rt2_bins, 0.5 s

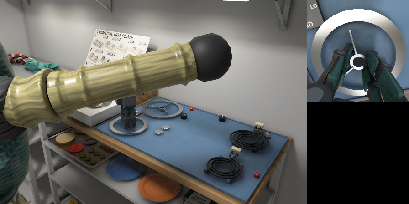R 574 -154 892, 0 0 -100, -50 -87 0, 29. Base. Camera -146 -884 1444, 71 58 -41, 63 -77 0

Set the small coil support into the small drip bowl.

0 129 148 172 128 128 128 254 128 128 128
